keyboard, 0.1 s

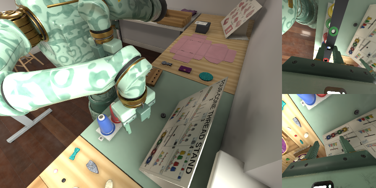R -32 362 200, 1 100 0, 75 -1 66, 68. L -129 299 398, 0 100 -1, 83 0 -56, 26. Base. Camera 604, -4 75 66, 100 6 0

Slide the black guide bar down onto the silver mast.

L> f2 s1 x10
